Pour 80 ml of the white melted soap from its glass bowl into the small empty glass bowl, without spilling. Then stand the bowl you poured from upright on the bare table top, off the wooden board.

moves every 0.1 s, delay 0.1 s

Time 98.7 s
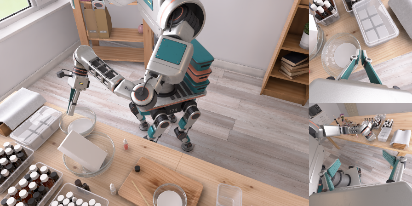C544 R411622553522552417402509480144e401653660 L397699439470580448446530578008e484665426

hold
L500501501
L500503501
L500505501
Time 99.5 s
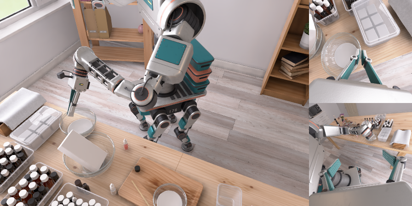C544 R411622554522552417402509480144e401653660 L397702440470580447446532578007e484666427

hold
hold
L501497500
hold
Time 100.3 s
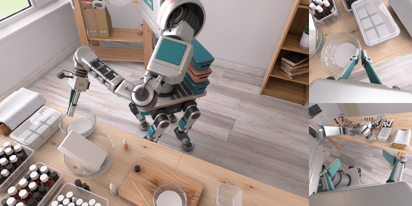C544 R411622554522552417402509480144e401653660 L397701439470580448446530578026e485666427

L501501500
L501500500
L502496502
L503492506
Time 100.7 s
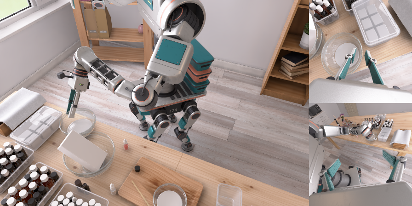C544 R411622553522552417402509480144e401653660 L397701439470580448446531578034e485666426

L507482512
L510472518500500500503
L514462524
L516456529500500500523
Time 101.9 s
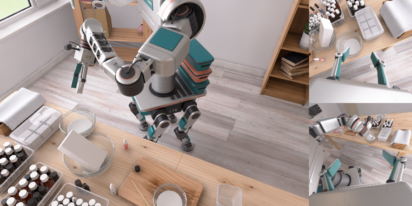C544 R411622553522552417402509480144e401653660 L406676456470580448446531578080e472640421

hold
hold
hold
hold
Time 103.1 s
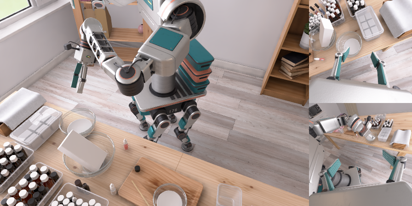C544 R411622553522552417402509480144e401653660 L406676455470580448446531578080e472639421

hold
hold
hold
hold
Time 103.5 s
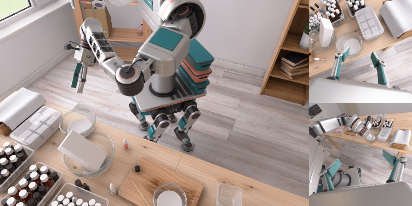C544 R411622553522552417402509480144e401653660 L406676455470580448446531578080e472639421

done
